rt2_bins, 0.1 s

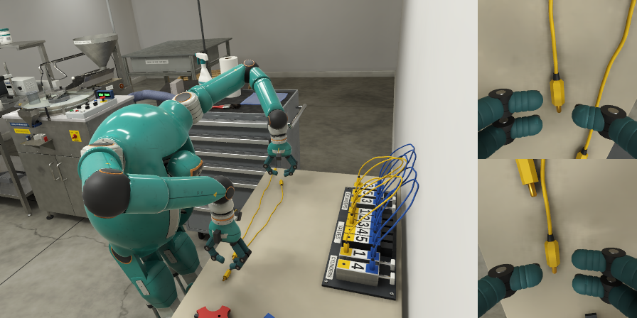R 375 -216 41, 0 -4 -100, 100 -8 0, 23, tips 0 -21 129, 12 19 130, -12 19 131. L 374 312 44, 0 2 -100, -98 -21 0, 23, tips 0 20 130, 12 -19 130, -12 -19 131. Base. Camera 763 -923 737, -38 82 -43, 92 37 -10

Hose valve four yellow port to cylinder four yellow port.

0 127 129 122 127 129 129 209 128 128 128 128 128 128 128 128 128 128 128 120 130 129 134 209 128 128 128 128 128 128 128 128 128 128 128 128
